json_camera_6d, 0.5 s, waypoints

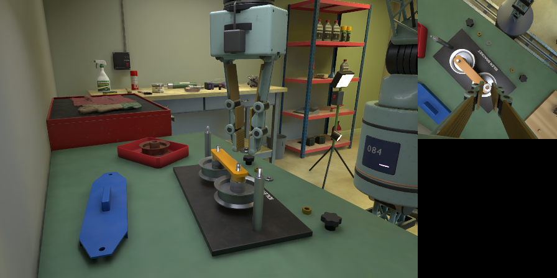R 76 3 561, 2 96 29, 83 14 -55, 23. Camera 314, 0 -96 -28
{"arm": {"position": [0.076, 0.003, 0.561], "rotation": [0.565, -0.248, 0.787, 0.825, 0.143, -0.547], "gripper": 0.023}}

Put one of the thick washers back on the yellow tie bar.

{"arm": {"position": [0.061, 0.020, 0.560], "rotation": [0.629, -0.212, 0.748, 0.778, 0.174, -0.604], "gripper": 0.000}}
